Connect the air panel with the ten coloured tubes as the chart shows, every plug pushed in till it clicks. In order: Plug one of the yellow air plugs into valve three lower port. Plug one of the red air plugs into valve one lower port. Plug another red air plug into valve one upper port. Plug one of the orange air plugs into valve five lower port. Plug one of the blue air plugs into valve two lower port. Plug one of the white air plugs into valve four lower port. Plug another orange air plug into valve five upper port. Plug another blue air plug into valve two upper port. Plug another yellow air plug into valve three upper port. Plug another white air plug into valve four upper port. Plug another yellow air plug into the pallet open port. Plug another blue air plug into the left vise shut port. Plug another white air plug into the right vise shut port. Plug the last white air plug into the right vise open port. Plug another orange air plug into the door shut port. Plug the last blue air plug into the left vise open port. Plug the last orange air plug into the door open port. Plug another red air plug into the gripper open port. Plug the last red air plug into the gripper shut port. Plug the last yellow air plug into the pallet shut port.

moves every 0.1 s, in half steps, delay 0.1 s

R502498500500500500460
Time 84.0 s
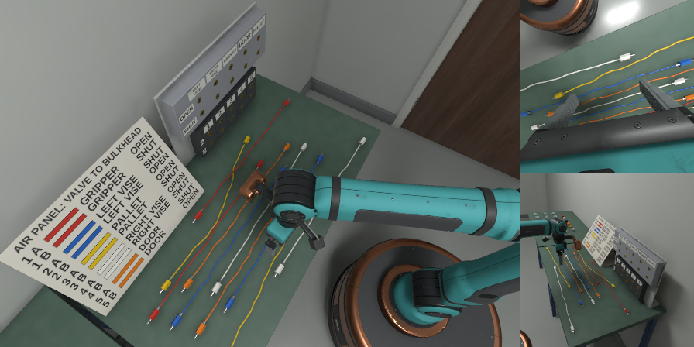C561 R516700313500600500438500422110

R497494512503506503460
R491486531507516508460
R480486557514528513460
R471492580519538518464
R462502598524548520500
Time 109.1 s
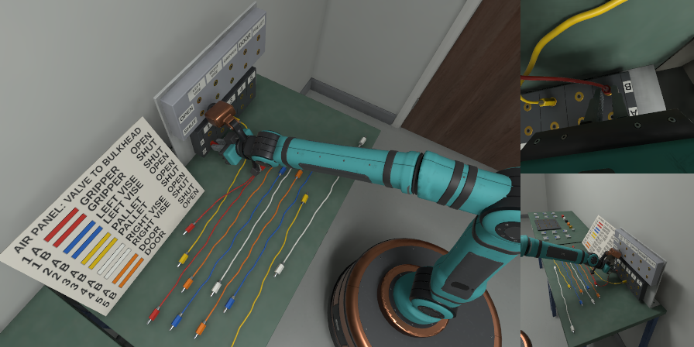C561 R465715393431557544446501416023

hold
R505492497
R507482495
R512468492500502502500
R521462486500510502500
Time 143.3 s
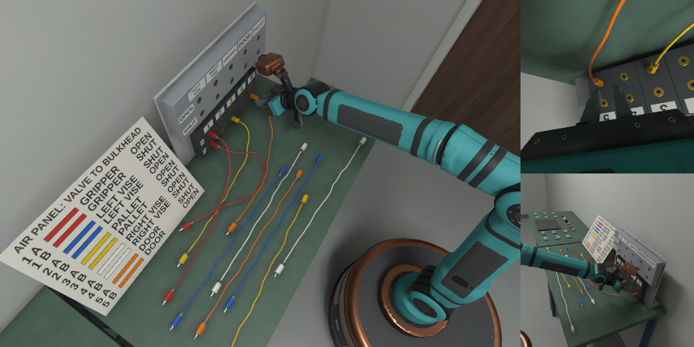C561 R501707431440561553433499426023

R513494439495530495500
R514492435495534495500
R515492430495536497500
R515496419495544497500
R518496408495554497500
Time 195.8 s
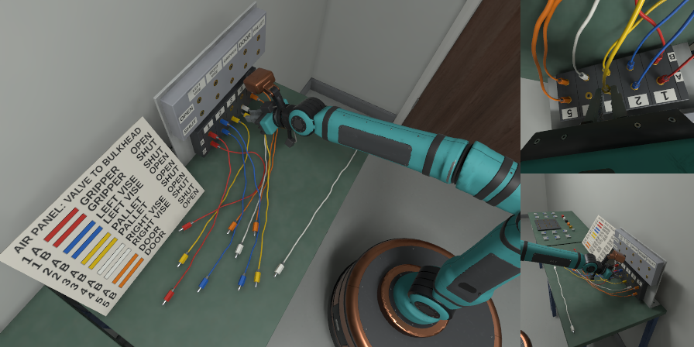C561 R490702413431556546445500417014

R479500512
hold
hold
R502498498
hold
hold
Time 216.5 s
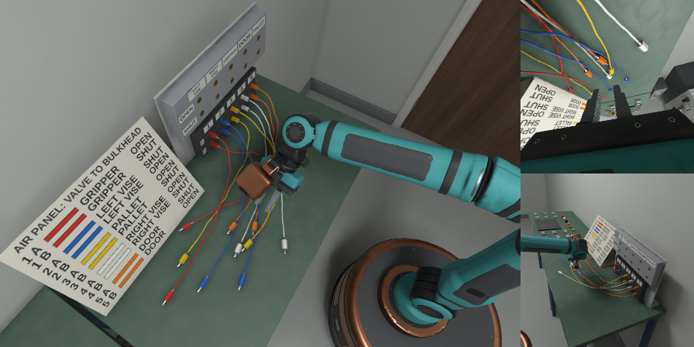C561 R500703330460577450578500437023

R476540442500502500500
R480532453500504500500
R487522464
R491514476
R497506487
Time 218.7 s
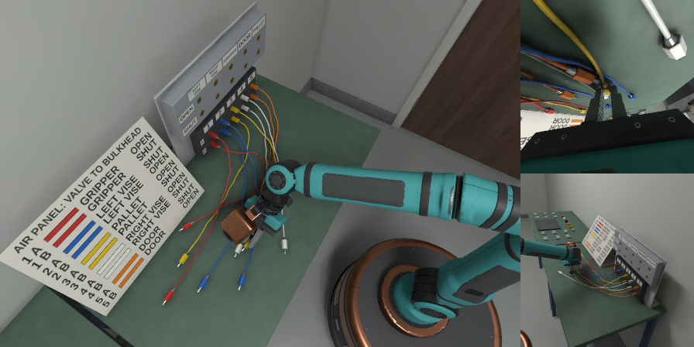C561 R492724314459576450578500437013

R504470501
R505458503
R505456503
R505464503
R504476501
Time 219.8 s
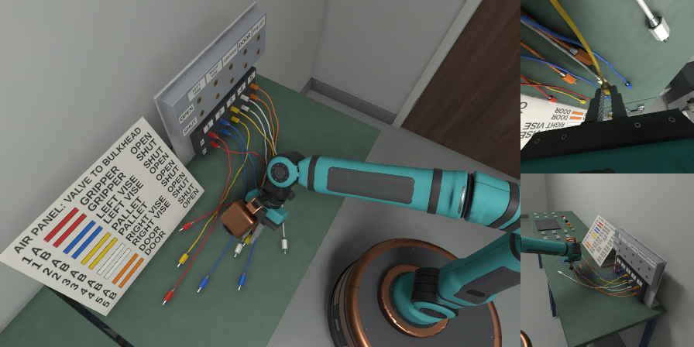C561 R493714317458576451576500435013

R521442601500532498500
R525440622502540498500
R527438631502544500500
R528438637502546500500
R527438639502546500500
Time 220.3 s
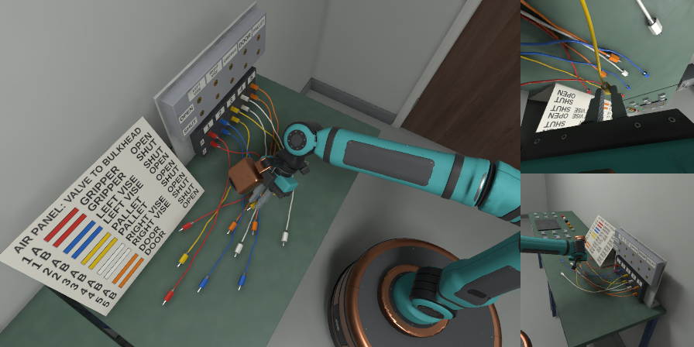C561 R498701342446576464555499417013

R529442639502546498500
R529440639502546498500
R529440641502546498500
R527440641502546500500
R526442643502546500500
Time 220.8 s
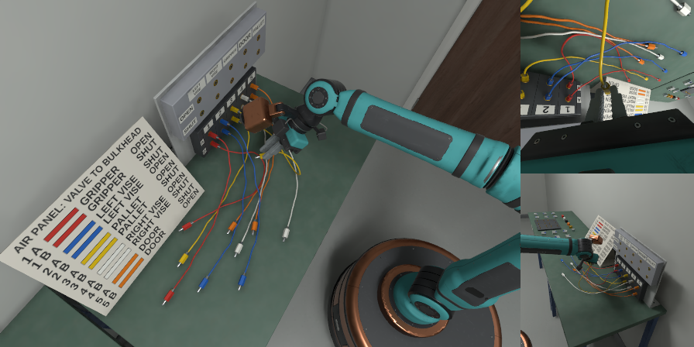C561 R504687374438577485522499403013

R525442640502546500500
R524442642502546500500
R524442642502546500500
R524442644502546500500
R523442642502546500500
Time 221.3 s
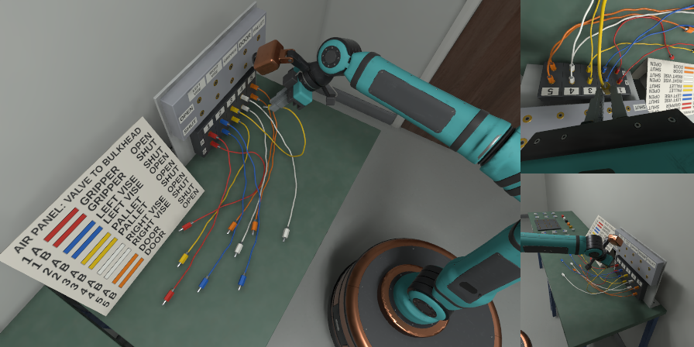C561 R510675407437577508487499401013

R519444639502544500500
R514448632502542500500
R505458620502536498500
R496466605502530498500
R484476584502522500500
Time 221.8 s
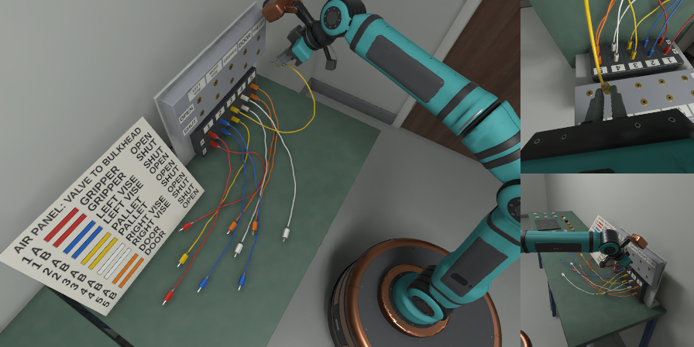C561 R513663437443577527456499410013

R476486564502516500500
R475494542
R478496524502504500500
R487498512
hold
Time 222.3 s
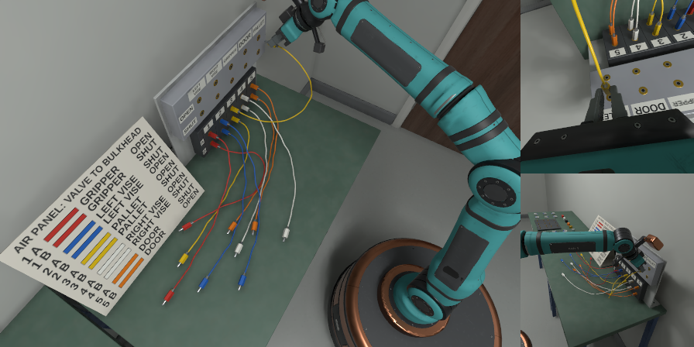C561 R508661450445577533448499415013

hold
hold
hold
hold
R499496496
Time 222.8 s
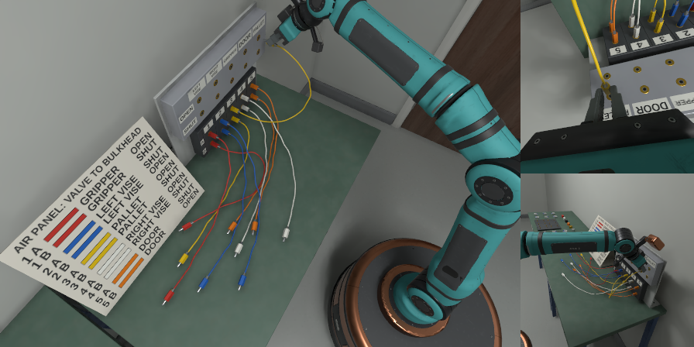C561 R508662450445577533448500415013

R499496494
hold
hold
hold
R491496504
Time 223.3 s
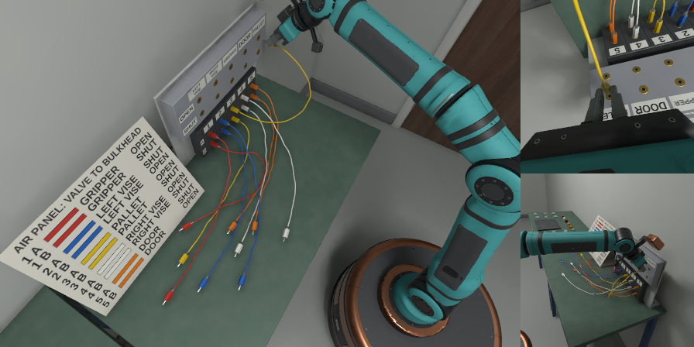C561 R508661450445577533448500415013

R482496508502502500500
R479496512
R482498508
R489496506
R491496502
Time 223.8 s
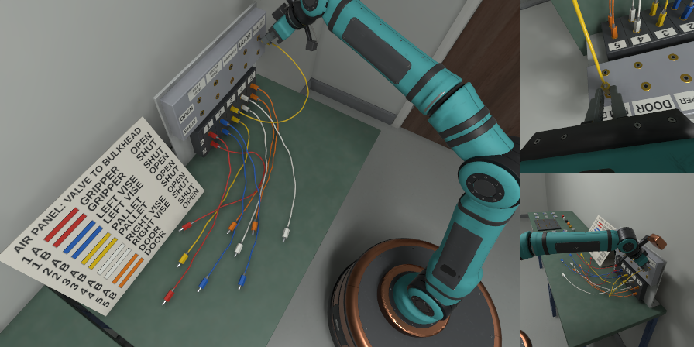C561 R504661452445577534447500415013

hold
hold
hold
R494496501
R489498506
R484498507
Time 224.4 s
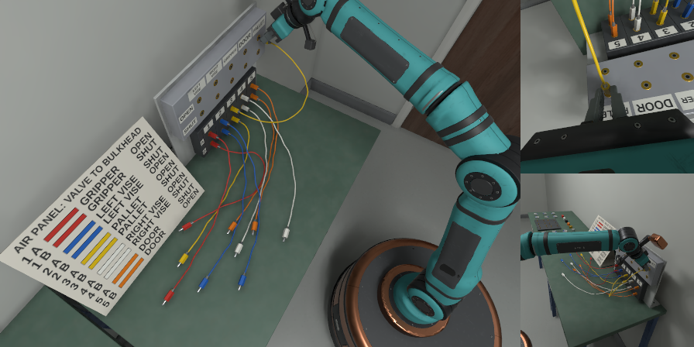C561 R503661453446577534447500415013

R482498508
R482498508
R481498510
R481500510
R482500508
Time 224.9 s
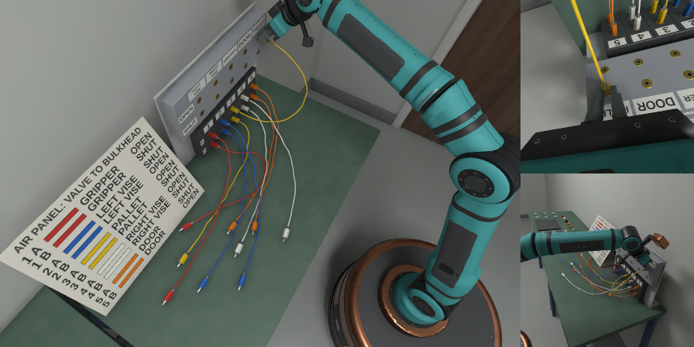C561 R502661453447579533447500415014

R489500504
R498498500
R503498497
hold
hold
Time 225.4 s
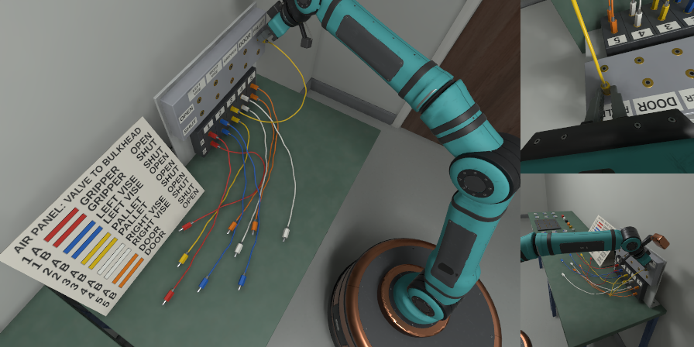C561 R501661454446577534447500415013

R501496496500500500510
hold
R501496496
hold
R503494497
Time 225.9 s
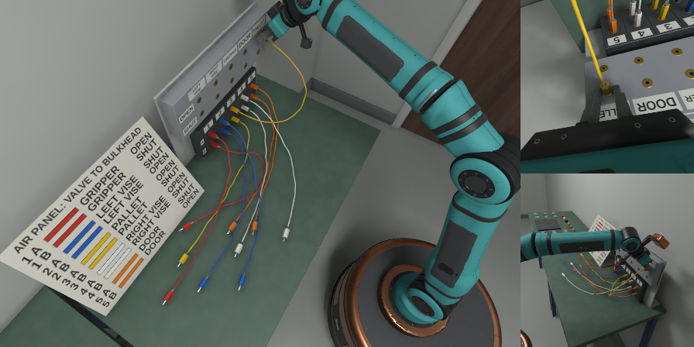C561 R501661454446577534447500415023

R508482493
R514470483500498500500
R516466452500488500500
R513474419500478500500
R505490384502466500500
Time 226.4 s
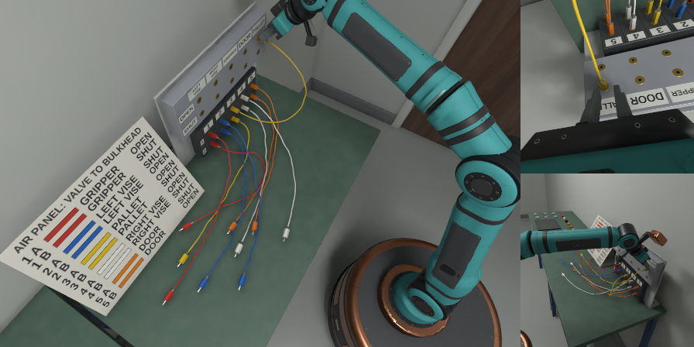C561 R503657447444577530453500412023

R499504361502456502500
R496516348500450502500
R495524345500450502500
R492532347500450502500
R492538347500450502500
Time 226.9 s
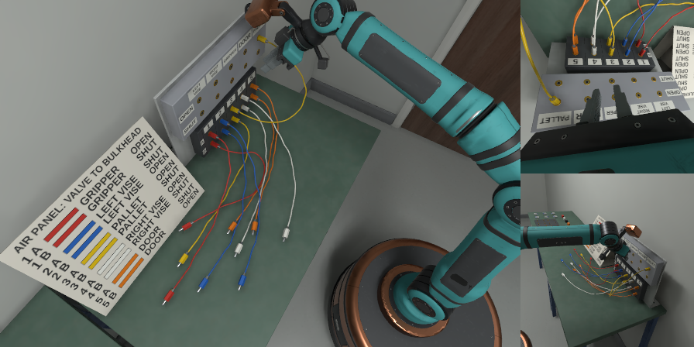C561 R502661414435576510487501401023

R492542349498448502500
R491546351498450502500
R491550353498450502500
R491554353498450502500
R489556354498450502500
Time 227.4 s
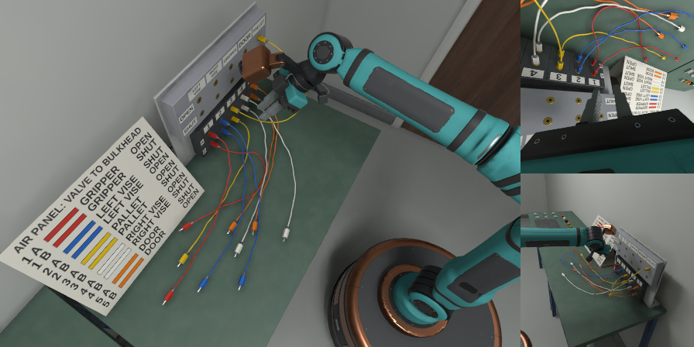C561 R500672380435575484526501403023

R488558356498450502500
R488560356496452501500
R490560359496452501500
R490560359496452501500
R490560359497452503500
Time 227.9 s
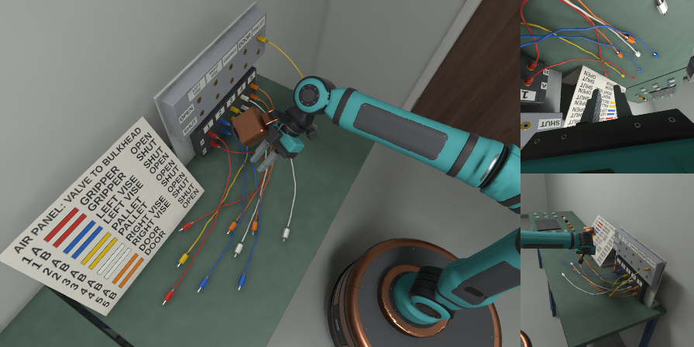C561 R497686348445574460560501420023

R489562361496452501500
R487562360496454501500
R487562362496454501500
R486562364496456501500
R487558372496460501500
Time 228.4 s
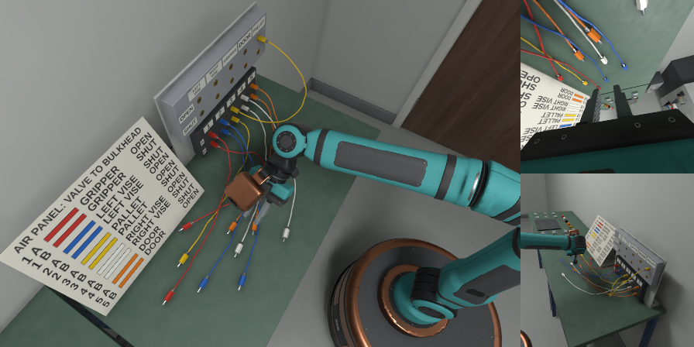C561 R494700316462572442584501446023

R487556383496466501500
R487546401498474502500
R487538419498480500500
R490526443498488500500
R492518461
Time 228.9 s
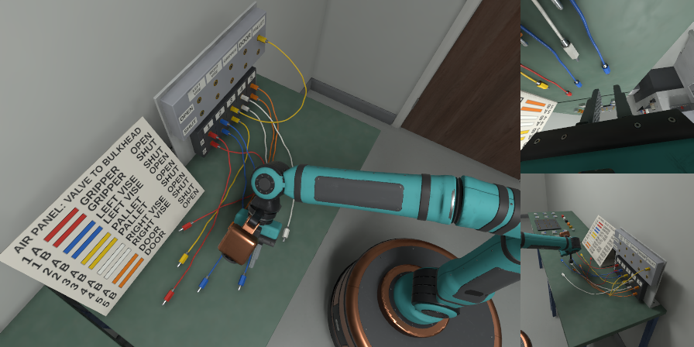C561 R490711295475571434593500464023

R496508481
R500502492
hold
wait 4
R503496503
hold
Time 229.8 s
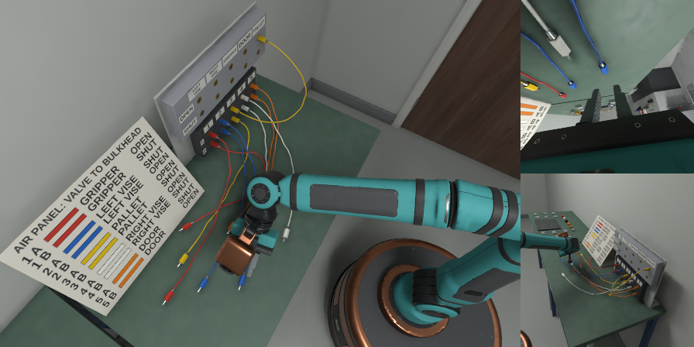C561 R490712292475571434593500464023

R503496503
hold
hold
R501516494500498500500
R499536487500496500500
R496550483
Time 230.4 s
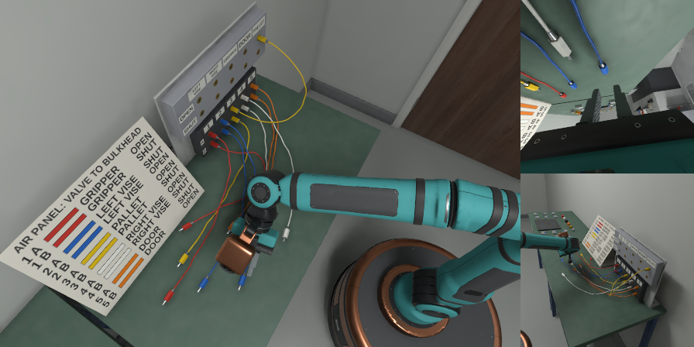C561 R490714292475571434594500465023

R497552485
R498542491500498500500
R501532496
hold
R504506501500500500476
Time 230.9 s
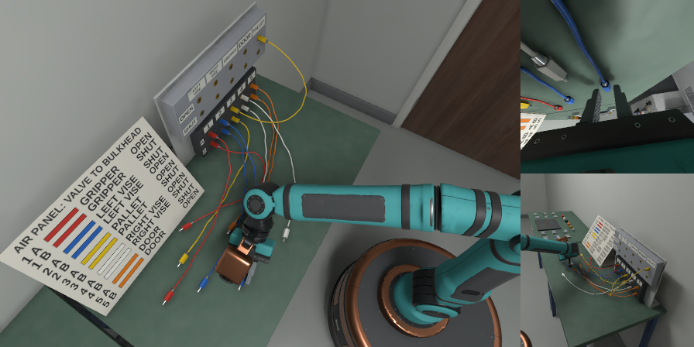C561 R489724289477571433594500467023

R502498500
hold
hold
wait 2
R503472505500502500500
R501446513500508500500
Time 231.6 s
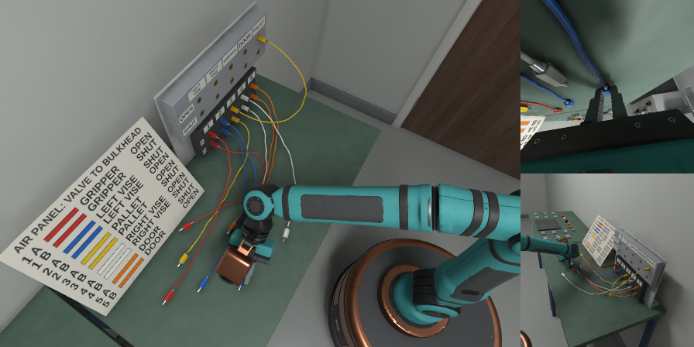C561 R489724289477571433594500467014

R499418533502520500500
R496408556502532500500
R492408584502548500500
R490420602502558500500
R490430612502566500500
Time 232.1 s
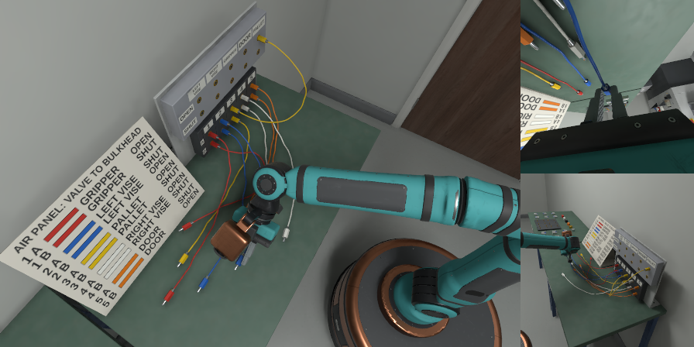C561 R487705304460572443581499442014

R489438616502568500500
R489442616502568500500
R489446618502568500500
R488448620502568500500
R486450620504568501500
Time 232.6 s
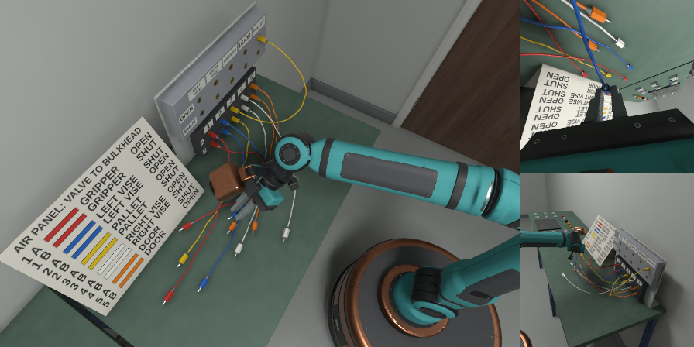C561 R484692330437572471541499409014

R486450622504568501500
R484450621504568501500
R484450623502568502500
R483452625502568502500
R480456622502566502500
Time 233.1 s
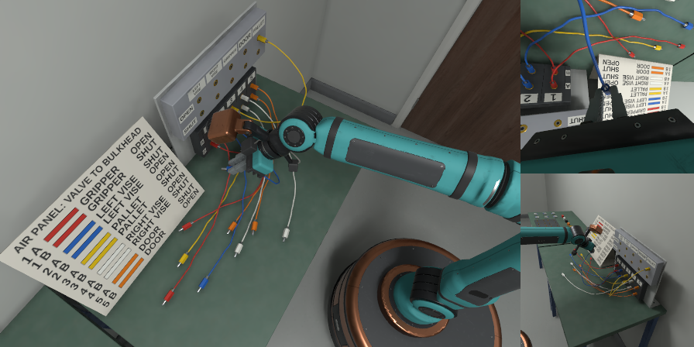C561 R480681359431572507489499401014

R477460616503560503500
R471466604503552503500
R468474591504542501500
R466484572504532501500
R465492556502520500500
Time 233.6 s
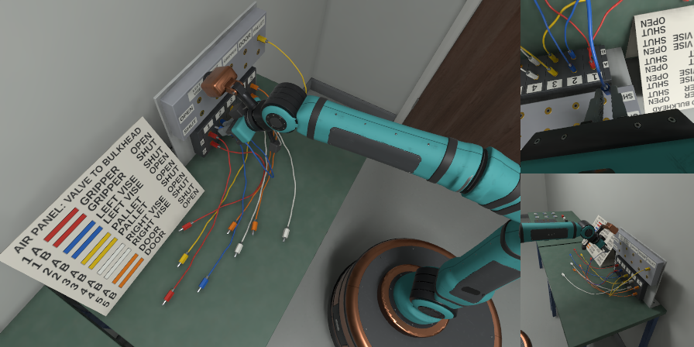C561 R474675382438571533452500412014

R472496537502512500500
R478500524
R488498510
hold
R500498500
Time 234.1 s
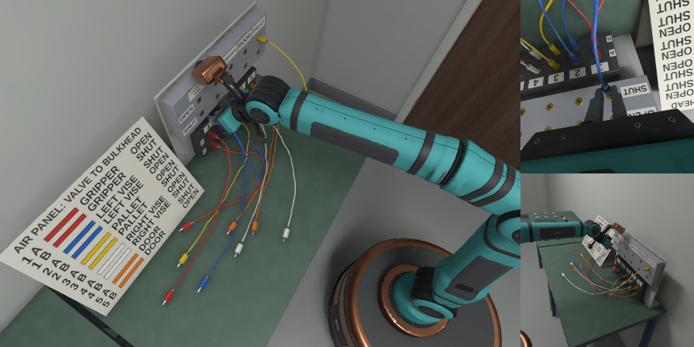C561 R469675387440571537448500415014

hold
R502498500
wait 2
R497496503
R488496508500504500500
R481498510
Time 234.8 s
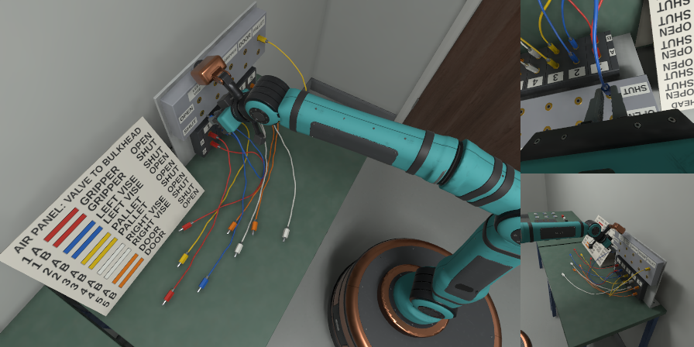C561 R468675388440571537447500415014

R481498510
R486498509
R492496507
R495496503
hold
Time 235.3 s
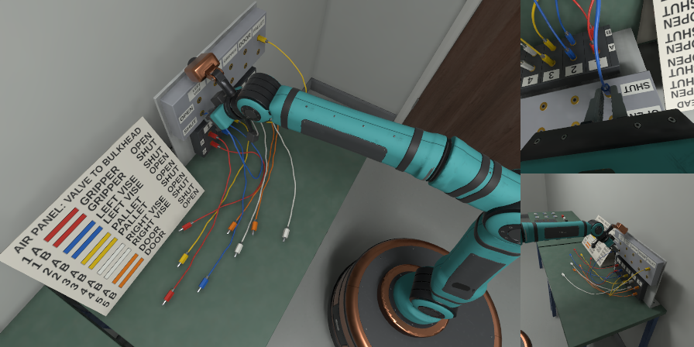C561 R464675390441571538446500416014

R500496500500500502500
hold
hold
R495496503
R490496506
R486496509
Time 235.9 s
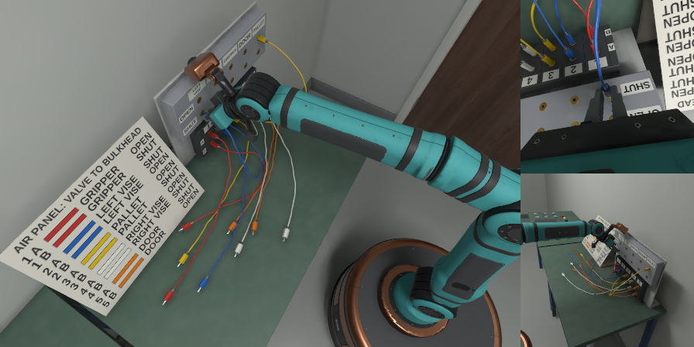C561 R464675390441571538446500416014

R486496509
R483496511
R483496511
R488496508
R490496506
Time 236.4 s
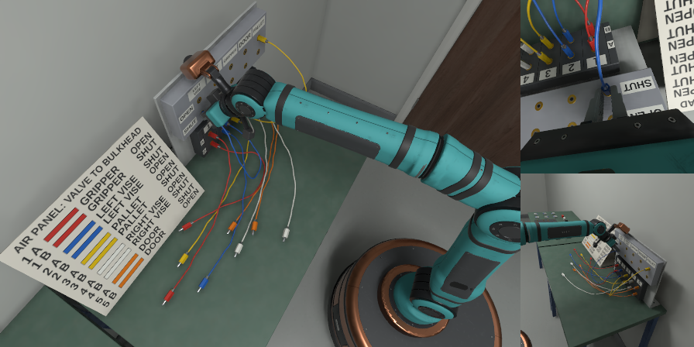C561 R462675391442573537446500416014

R495496503
R500496500
R502496498
hold
hold
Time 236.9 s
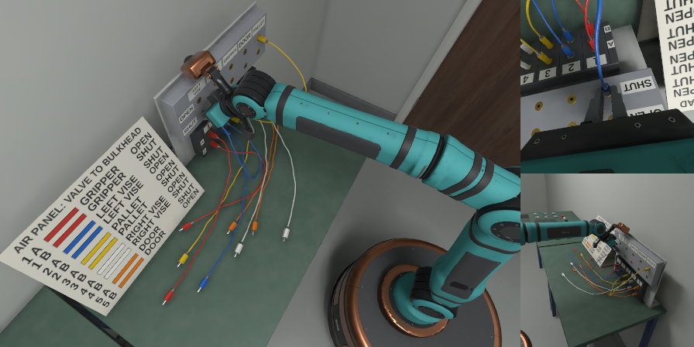C561 R462675391441572538446500416014

hold
R502496498500500500500
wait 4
R504496499500500500510
R504496499500500500509
hold
hold
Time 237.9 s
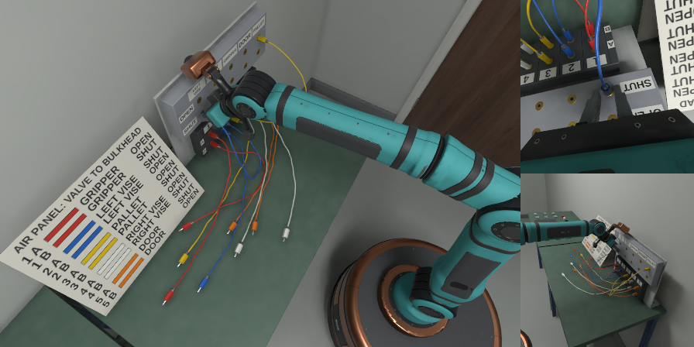C561 R463675391441572538446500416023

R504492499
R510478494502500502500
R519464479502492502500
R531462460500478500500
R540472437498460498500
R544488421498446498500
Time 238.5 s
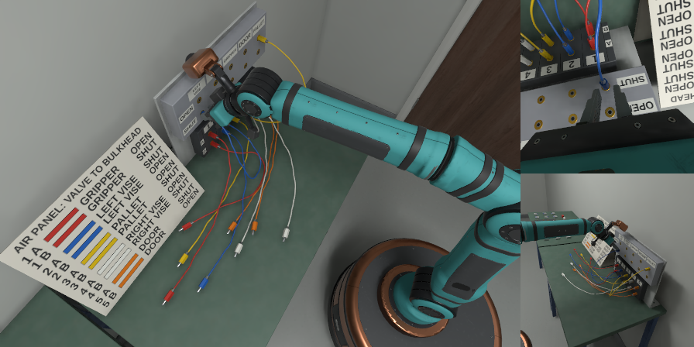C561 R466670386438571533453500412023

R544506411498436498500
R543520407500430500500
R541532405498430500500
R539546404498430500500
R537556404498430500500
